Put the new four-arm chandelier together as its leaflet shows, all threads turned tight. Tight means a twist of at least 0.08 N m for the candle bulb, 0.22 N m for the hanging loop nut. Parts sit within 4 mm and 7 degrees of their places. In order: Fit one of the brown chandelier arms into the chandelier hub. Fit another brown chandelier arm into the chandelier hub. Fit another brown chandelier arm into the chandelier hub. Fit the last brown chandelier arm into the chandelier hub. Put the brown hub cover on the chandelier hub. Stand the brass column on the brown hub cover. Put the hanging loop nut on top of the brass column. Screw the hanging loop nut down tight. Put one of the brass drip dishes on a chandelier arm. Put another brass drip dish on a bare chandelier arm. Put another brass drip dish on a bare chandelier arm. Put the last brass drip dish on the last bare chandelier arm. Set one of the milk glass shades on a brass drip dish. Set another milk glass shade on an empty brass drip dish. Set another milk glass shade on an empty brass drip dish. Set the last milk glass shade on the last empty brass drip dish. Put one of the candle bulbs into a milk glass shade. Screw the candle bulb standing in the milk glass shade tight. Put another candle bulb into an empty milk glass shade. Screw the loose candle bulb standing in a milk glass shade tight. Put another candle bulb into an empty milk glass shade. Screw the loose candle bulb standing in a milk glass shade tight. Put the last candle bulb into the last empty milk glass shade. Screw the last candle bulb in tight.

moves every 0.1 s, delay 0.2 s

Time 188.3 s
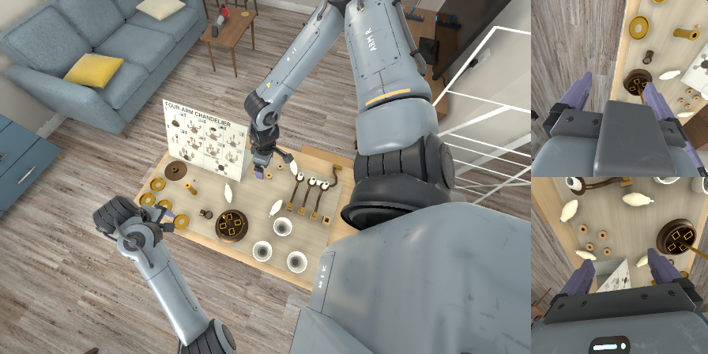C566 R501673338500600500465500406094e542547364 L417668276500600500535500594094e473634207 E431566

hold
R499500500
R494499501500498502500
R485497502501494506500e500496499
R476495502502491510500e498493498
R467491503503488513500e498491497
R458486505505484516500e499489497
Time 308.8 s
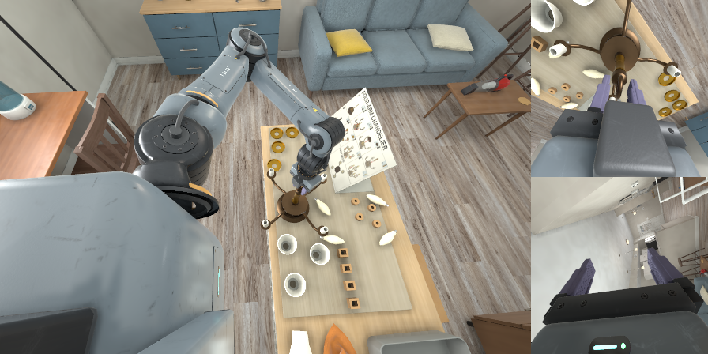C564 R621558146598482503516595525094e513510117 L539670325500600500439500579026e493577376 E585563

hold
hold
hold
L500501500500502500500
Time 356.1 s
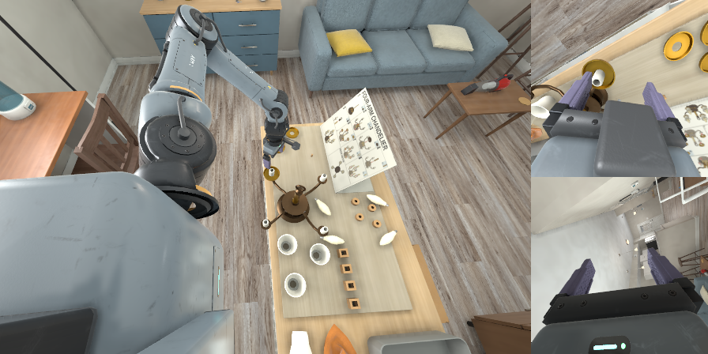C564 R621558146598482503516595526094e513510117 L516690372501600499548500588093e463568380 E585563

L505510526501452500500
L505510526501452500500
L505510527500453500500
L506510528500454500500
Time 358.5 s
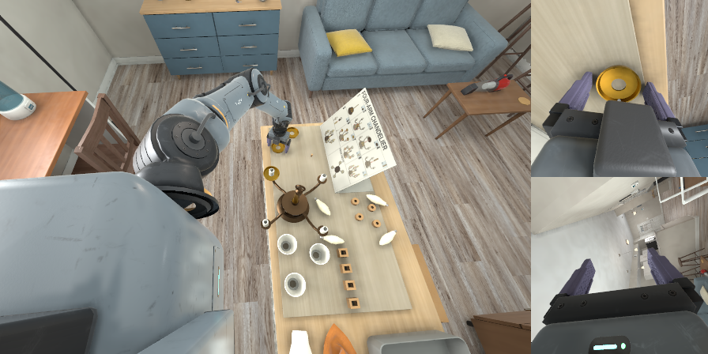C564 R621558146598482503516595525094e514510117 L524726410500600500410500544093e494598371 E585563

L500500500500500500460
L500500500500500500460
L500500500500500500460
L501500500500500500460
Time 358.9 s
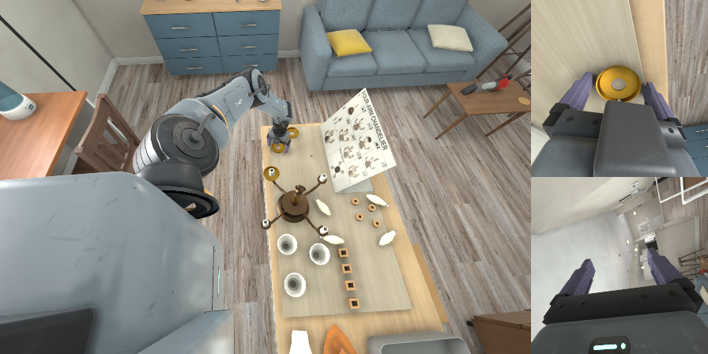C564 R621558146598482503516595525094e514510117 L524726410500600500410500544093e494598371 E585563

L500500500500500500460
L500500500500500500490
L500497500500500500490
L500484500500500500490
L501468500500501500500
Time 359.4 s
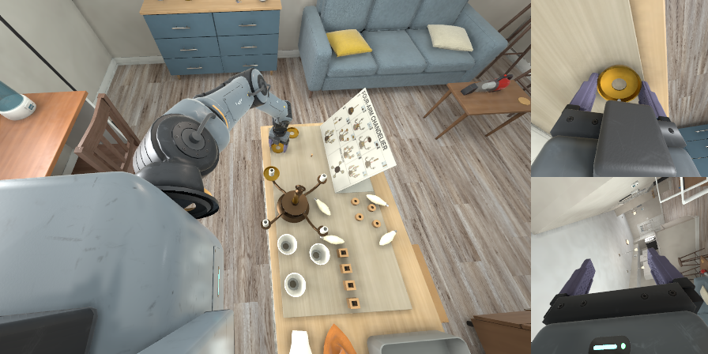C564 R621558146598482503516595526094e514510117 L524726410500600500410500544073e494598371 E585563

L504454496500505500500
L510448487500511500500
L519458475499523500500
L527473466499534501500
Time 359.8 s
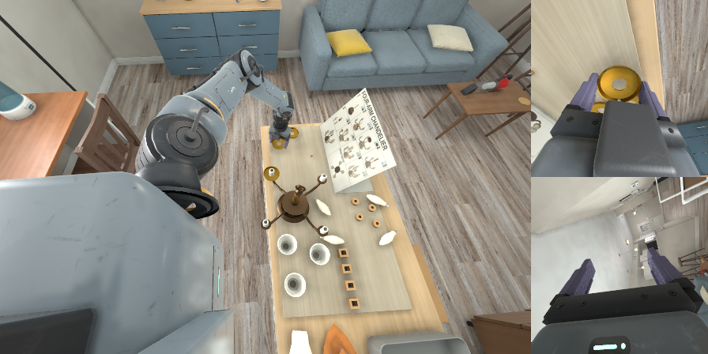C564 R621558146598482503516595526094e514510117 L525714409500600501412500547073e488586376 E585563

L529484463500541501500
L528489465500544500500
L526491468499544500500
L526491469499545501500e518497497
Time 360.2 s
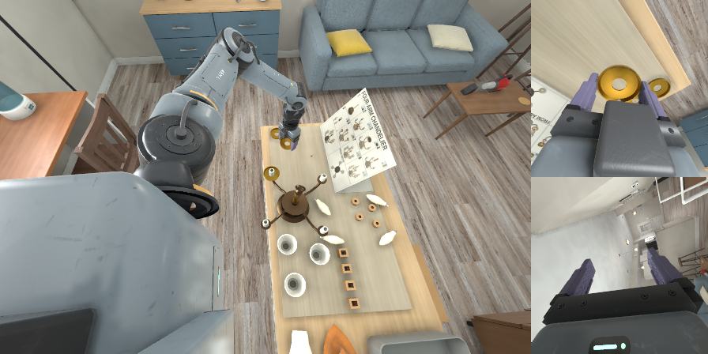C564 R621558146598482503517595525094e514510117 L535700396500600501443500582073e484578378 E585563

L525491470500545501500e519495496
L525490469500545500500
L525491467499544500500
L528491466499542500500
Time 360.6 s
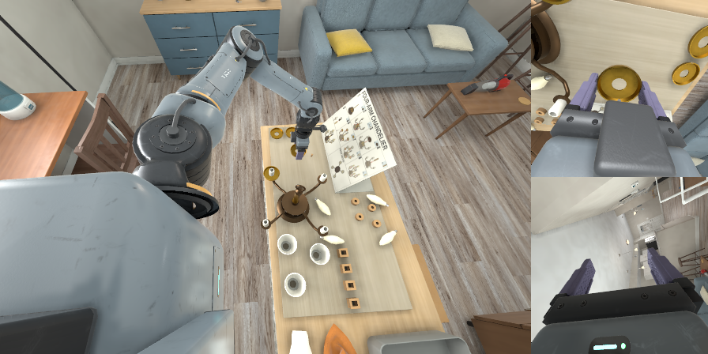C564 R621558146598482503517595525094e514510117 L547695382500600500508500600073e491577377 E585563

L530490464500537500500
L531490462500530500500
L529493464500519500500
L526496468500509500500e529499487
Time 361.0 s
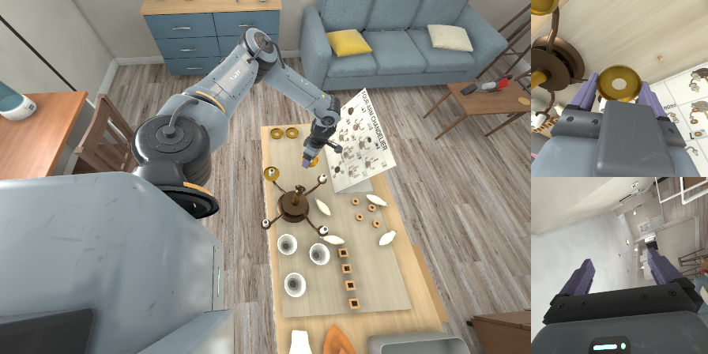C564 R621564142598482504516595526094e515516111 L555697362500600500564500577073e497582368 E585563

L520502475
L514507483
L506506491500500500500
L502502497
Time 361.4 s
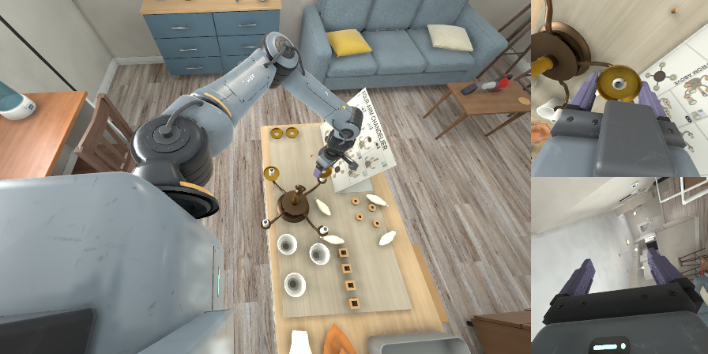C564 R621558146598482503517595525094e513510117 L570690353500600500579500562073e513576369 E585563

hold
hold
L500501500
L500503500
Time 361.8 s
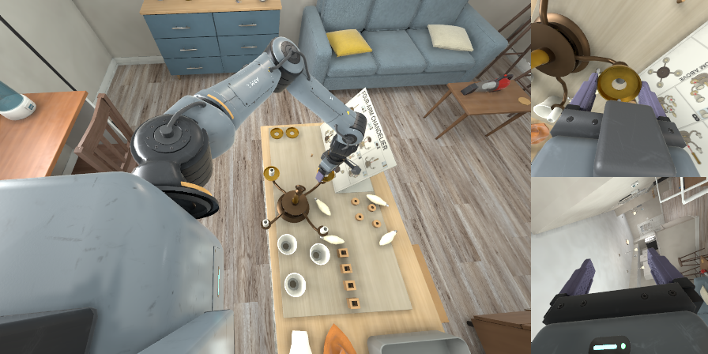C564 R621558146598482503517595525094e513510117 L572691351500600500579500562073e515577367 E585563

L500504500499500500500
L500505500
L500505501
L500506500
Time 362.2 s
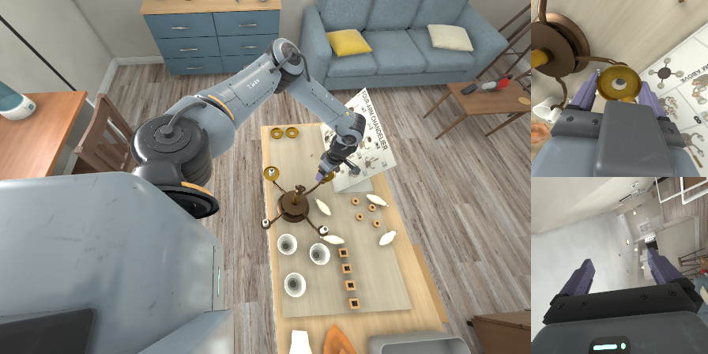C564 R621558146598482503516595525094e513510117 L571693351499600499579501562073e515578367 E585563

L500506500
L500506500
L500505500
L500505500
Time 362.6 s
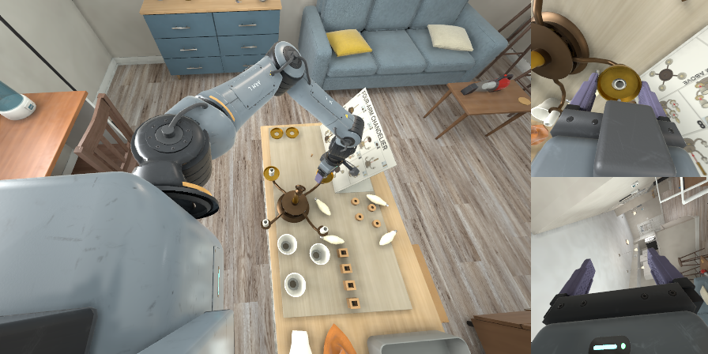C564 R621558146598482503516595525094e513510117 L572695351500600499579501562073e516579366 E585563

L500505500
L500506500
L500506500
L500505500
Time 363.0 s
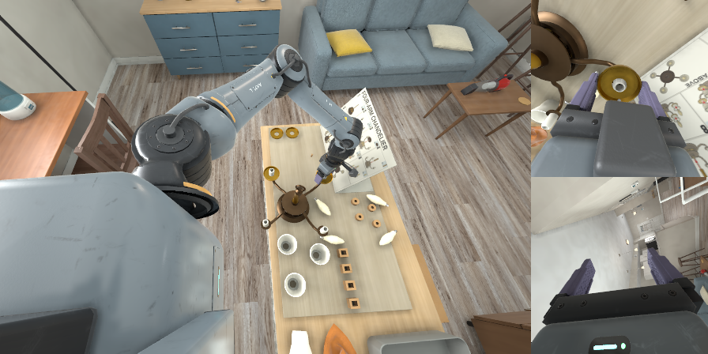C564 R621558146598482503516595526094e513510117 L571698351500600499579501562073e516581366 E585563

L500505500
L500505500
L500505500
L500506500
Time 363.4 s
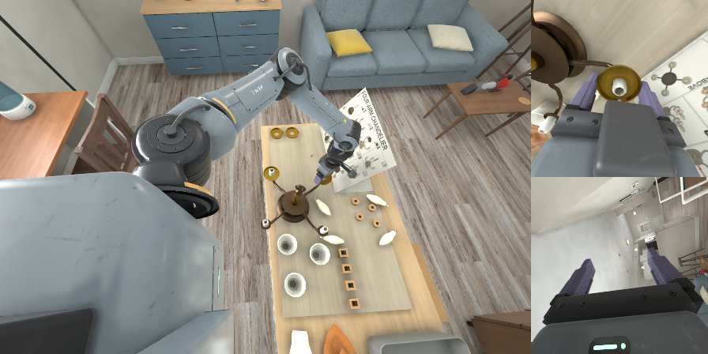C564 R621558146598482503516595526094e513510117 L571700351499600499579501562073e517582365 E585563

L500506500
L500505500
L500505500
hold
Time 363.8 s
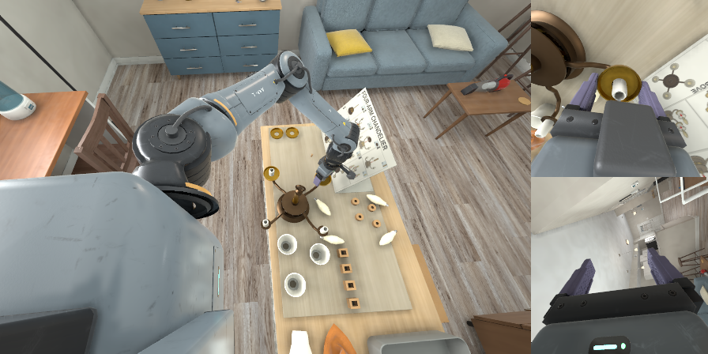C564 R621558146598482503516595525094e513510117 L571703351500600499579501562073e518583364 E585563

hold
hold
L500500500500500500521
hold
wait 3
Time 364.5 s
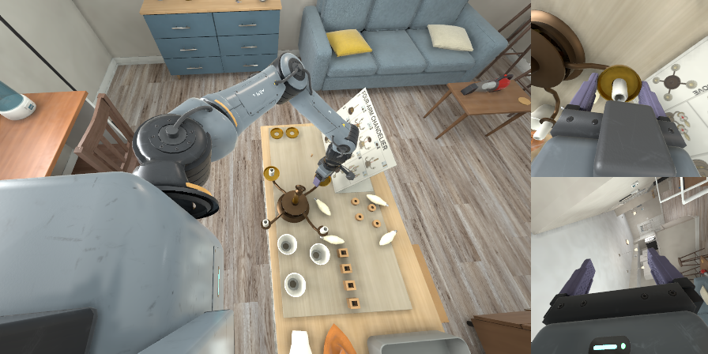C564 R621558146598482503516595525094e513510117 L571704351500600499579501562073e518584364 E585563

hold
hold
hold
L500493500
L500478500
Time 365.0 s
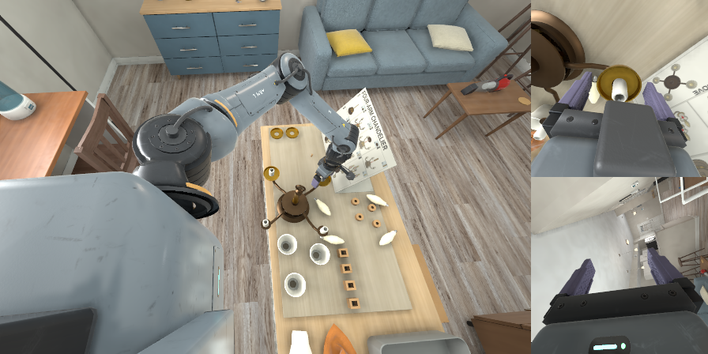C564 R621558146598482503516595526094e513510117 L571704351500600499579501562094e518584364 E585563

L497466507500497500500
L489462520501491499500
L482471530501481499500
L480489534500468498500
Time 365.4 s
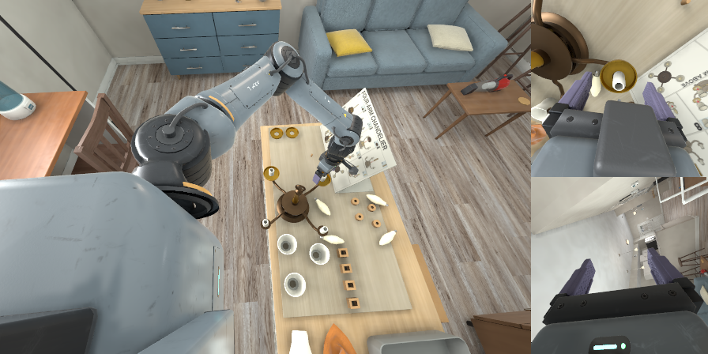C564 R621558146598482503517595525094e513510117 L570693353500600499576500565094e515580367 E585563

L481502532500459497500
L483506529501455497500
L485506526501455497500
L488506523500455496500
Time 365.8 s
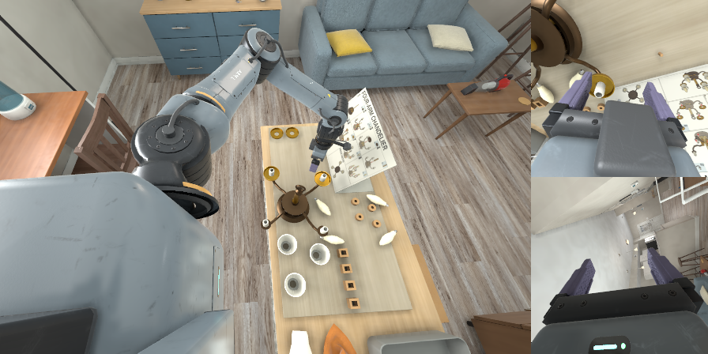C564 R621558146598482503516595526094e513510117 L562689367504600501534498594094e501576374 E585563

L488505522499454495500e484498505
L488504521498454495500
L489504520498454495500
L489505519498455495500
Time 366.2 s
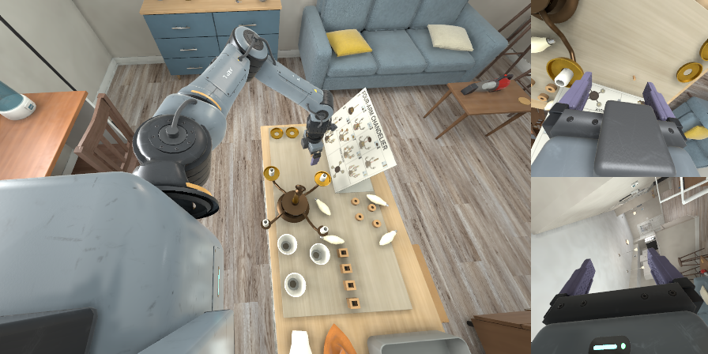C564 R621558146598482503516595526094e513510117 L556691378508600505466498594094e493577377 E585563

L490504518497455494500
L490504519497455493500
L490504519497455493500
L490504518496455493500
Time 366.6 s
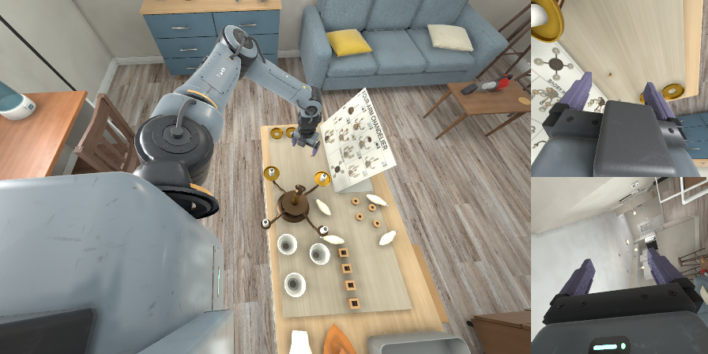C564 R621558146598482503516595526094e513510117 L552693386512599507413507550094e487577378 E585563

L491504518495455493500
L490504518494455492500
L490503518494455492500
L488504519494455492500
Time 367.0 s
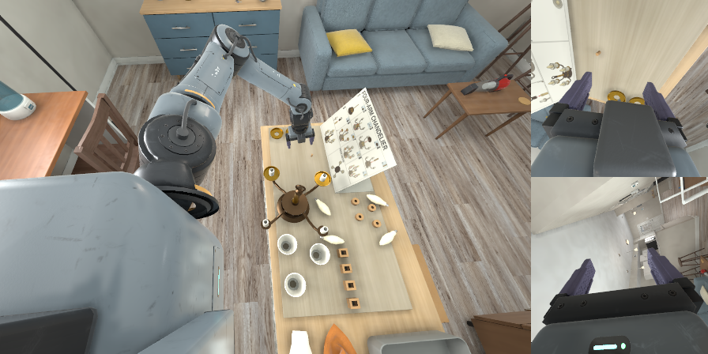C564 R621558146598482503516595525094e513510117 L548695394516598511403518482094e481577379 E585563

L489504519493455491500
L489504519493456491500
L489504521492456491500
L488505522492456490500
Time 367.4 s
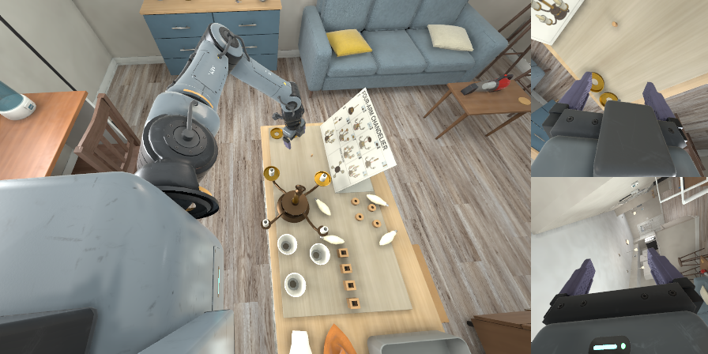C564 R621558146598482503516595525094e513510117 L543697403521597514440524424094e477576379 E585563

L487505523491457490500
L485505526491457489500
L484506529491459490500
L481508532491463491500
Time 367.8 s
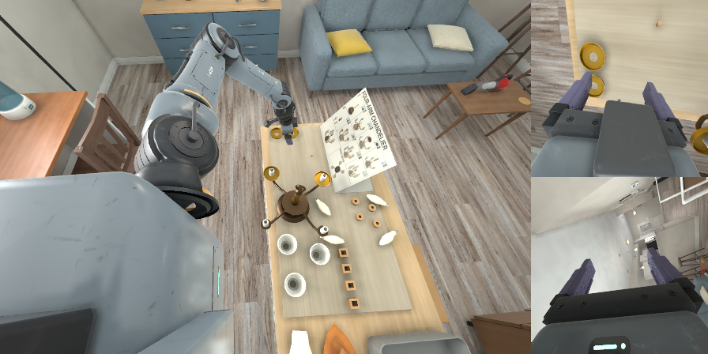C564 R621558146598482503516595525094e513510117 L537699413525595516504516401094e475576380 E585563

L481510533493471492500e505506499
L480512532496483495500
L484513528499493498500
L486516521500498500500
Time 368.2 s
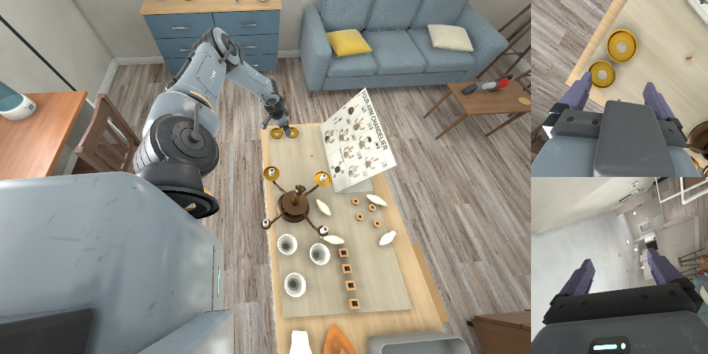C564 R621558146598482503516595525094e513510117 L529703427528594518552501415094e475578379 E585563

L492514513
L497507505
hold
hold
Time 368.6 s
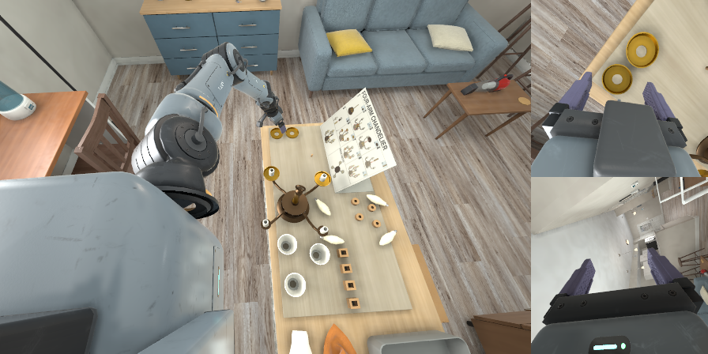C564 R621558146598482503516595525094e514510117 L524709435528594519555500417094e479586378 E585563

hold
L500513500
L500525500
L500530498
L500528500
